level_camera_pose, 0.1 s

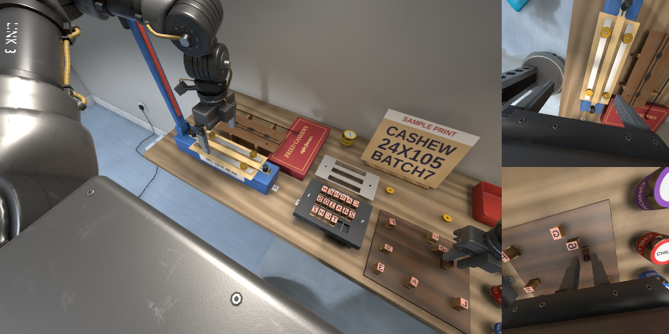R 532 573 130, 0 100 0, 84 0 -55, 22. L -88 412 422, 0 100 0, 53 0 85, 110. Base. Camera 621, 0 80 60, 100 0 0
R633643282500600500584500445022 L478603356500600500553500585110 B500500500

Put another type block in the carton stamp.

R634643282500600500585500447022
